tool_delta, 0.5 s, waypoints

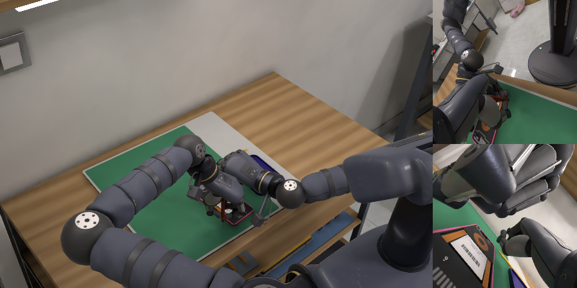R 26 960 978, -51 64 58, -65 -73 22, 0, tips 35 65 102, 21 42 64, 5 40 64, -10 38 59, -22 38 55. L 37 956 818, -13 99 1, -99 -13 0, 0, tips 17 -36 106, 18 -57 107, 6 -43 67, -10 -41 61, -22 -40 55. Base. Camera 1796, 2 66 75, 100 -2 0

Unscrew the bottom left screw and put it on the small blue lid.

R500500500t499500500i500500501m500500500r500500500l500500500 L503499501500501500501t502496498i500502499m500500500r500500500l500500500 B500500499
